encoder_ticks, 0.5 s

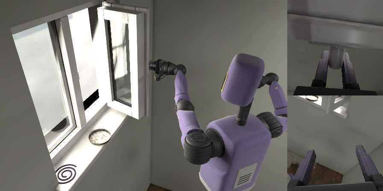R joints 19 61 24 100 -59 85 -62, 326 -271 1625, 47 83 -29, 86 -36 36, 68. L joints 83 -19 -8 37 110 70 148, 567 113 1715, 73 68 0, 0 0 100, 21. Torso joints 845. Camera -460 555 2233, 78 -32 -54, -38 -92 -1
2259,2743,2322,3190,1372,3010,1339,68,2996,1832,1954,2466,3298,2841,3728,21,845

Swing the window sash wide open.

2250,2742,2337,3189,1375,3017,1338,68,3009,1835,1956,2451,3299,2836,3730,38,845
